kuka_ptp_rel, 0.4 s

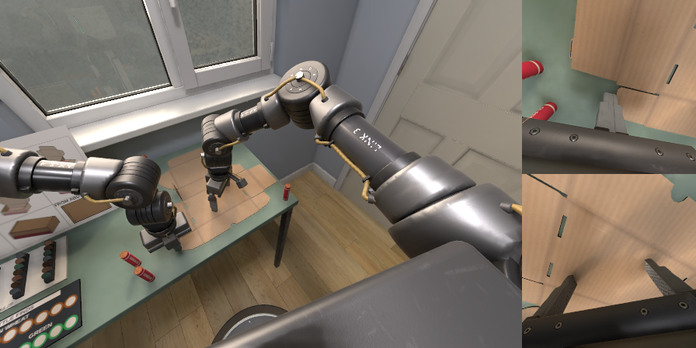R joints 97 0 -122 81 -53 9 116, 558 -16 816, 7 10 -99, -84 55 0, 110. L joints 95 17 -116 118 -68 -5 26, 414 146 814, -1 4 -100, 29 -96 -4, 0. Torso joints 690. Base. Camera 121 -24 1385, 64 -22 -74, -32 -95 0

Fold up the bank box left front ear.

R: PTP_REL {A1 0.00, A2 -0.07, A3 0.00, A4 -0.05, A5 -0.04, A6 0.01, A7 0.03}
R: GRIP(110.0)
L: PTP_REL {A1 1.78, A2 3.72, A3 2.51, A4 3.59, A5 1.69, A6 -0.42, A7 -0.33}
